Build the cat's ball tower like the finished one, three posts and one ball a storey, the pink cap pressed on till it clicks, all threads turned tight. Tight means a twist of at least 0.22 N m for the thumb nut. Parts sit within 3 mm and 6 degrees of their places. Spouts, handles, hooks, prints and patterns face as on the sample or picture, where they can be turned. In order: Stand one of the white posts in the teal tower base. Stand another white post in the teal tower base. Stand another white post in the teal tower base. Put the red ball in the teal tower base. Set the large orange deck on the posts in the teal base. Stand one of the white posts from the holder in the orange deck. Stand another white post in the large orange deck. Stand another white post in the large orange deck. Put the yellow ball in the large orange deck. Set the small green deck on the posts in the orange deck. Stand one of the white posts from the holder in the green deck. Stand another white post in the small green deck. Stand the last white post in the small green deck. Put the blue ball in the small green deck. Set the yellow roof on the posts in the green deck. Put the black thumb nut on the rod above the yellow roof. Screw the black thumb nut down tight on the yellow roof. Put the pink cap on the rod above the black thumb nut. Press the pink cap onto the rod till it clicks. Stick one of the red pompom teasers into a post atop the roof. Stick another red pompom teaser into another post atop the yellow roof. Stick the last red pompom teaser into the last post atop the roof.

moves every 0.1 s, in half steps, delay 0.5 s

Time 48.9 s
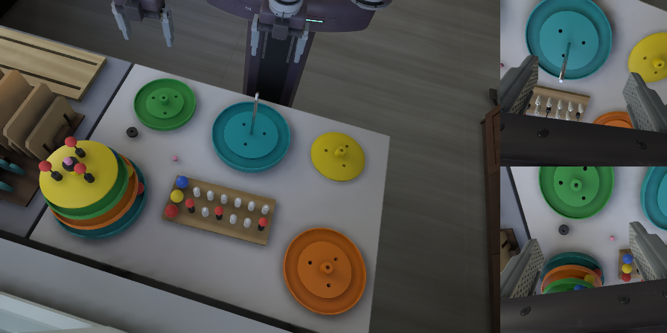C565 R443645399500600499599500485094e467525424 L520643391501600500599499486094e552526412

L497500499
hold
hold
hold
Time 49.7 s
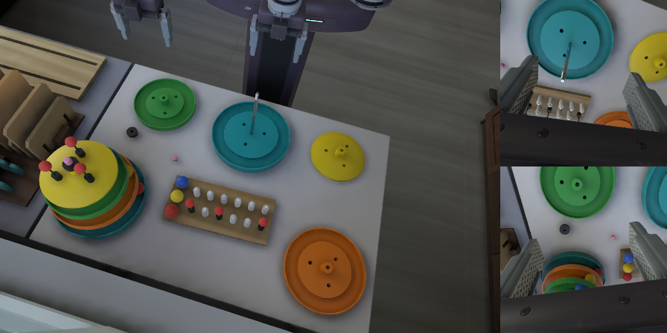C565 R443644399500600499599500485094e466526424 L520643391500600500599500486094e550526412

R503548501e495546493 L503550501e495548496
R503550501e494548495 L503550501e495548496
R500548500e498548497 L501548502e496546498
R501542502e501544502 L501544502e500544500
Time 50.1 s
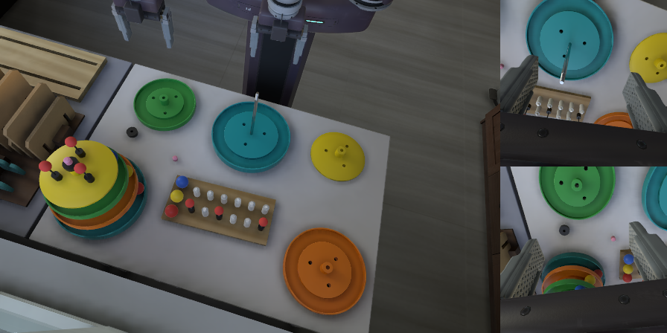C565 R443647400500600499599500485094e466527423 L520645392500600500599500486094e550527412

R503542501e500544500 L503544501e500544500
R503540501e500544500 L503540501e503544501
R503542501e501544502 L503542501e501544502
R501542502e501544502 L501542502e500544500
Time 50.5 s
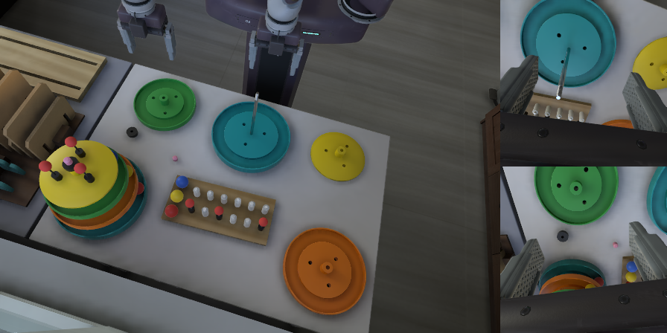C565 R443657399500600499599500485094e465536423 L520655391500600500599500486094e549536411

R501542502e501544502 L503542501e500544500
R503538501e502542503 L503538501e503542501
R503530501e507538507 L503532501e508538504
R503518501e507526507 L501520502e509526506
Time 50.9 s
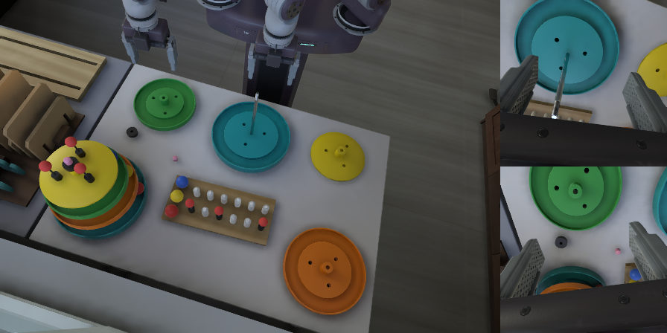C565 R443666399499600499599500485094e465546422 L520665391500600500599500486094e549546411

L501506502
hold
hold
hold
